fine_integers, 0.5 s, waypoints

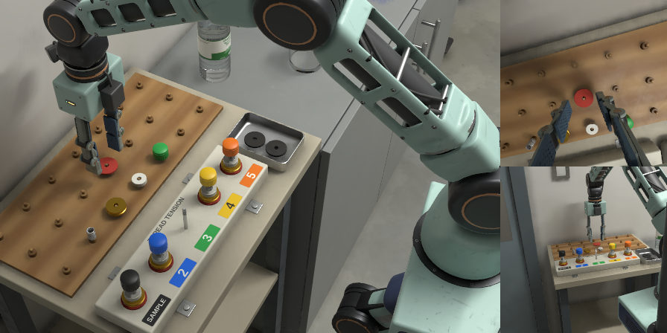R 621 8 57, 1 0 -100, -13 -99 0, 48. Camera 115 690 961, 22 -62 -76, -94 -35 1
62093,842,5652,31328,-2062,150,4789

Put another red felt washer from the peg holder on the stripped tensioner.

62153,805,3691,31326,-2061,159,4789
